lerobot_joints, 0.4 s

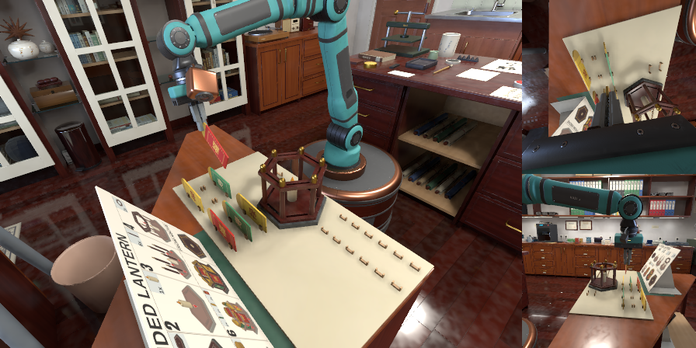R joints 14 15 85 16 81 -94, 796 -117 228, 5 27 -96, -98 22 0, 3. Base. Camera 1198 474 546, -59 -55 -58, -65 76 -5
{"j1.pos": 13.8, "j2.pos": 14.5, "j3.pos": 85.1, "j4.pos": 16.1, "j5.pos": 81.2, "j6.pos": -93.9, "grip.pos": 3, "forward.pos": 0.0, "left.pos": 0.0, "turn_left.pos": 0.0}

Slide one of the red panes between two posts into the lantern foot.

{"j1.pos": 1.8, "j2.pos": 9.7, "j3.pos": 83.4, "j4.pos": -4.5, "j5.pos": 87.5, "j6.pos": -78.8, "grip.pos": 0, "forward.pos": 0.0, "left.pos": 0.0, "turn_left.pos": 0.0}
